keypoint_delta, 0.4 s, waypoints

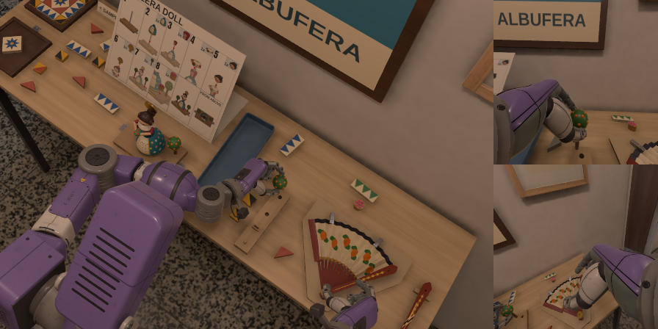R 266 1072 269, -12 71 70, 99 0 16, 35, tips 15 12 125, 15 81 126, 6 44 74, -10 40 66. L 161 1268 596, 72 68 10, -25 40 -88, 22, tips 15 -20 124, 15 -69 125, 7 -44 65, -10 -42 58. Base. Camera 1383, 5 89 45, 100 -6 0

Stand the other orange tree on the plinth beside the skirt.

R500500500495499500504499501t500499500i500500500m500500499r500500500 L362482538504495508498507481t500492499i501507499m500500500r500501501 B500500500
